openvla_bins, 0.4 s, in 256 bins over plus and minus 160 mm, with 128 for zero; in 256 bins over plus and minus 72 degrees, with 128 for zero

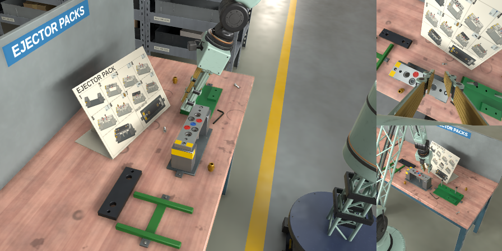R -2 -86 1160, -40 72 57, 0 -63 78, 34. Camera 821, 6 -78 -63

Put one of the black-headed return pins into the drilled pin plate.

129 85 190 127 137 135 50
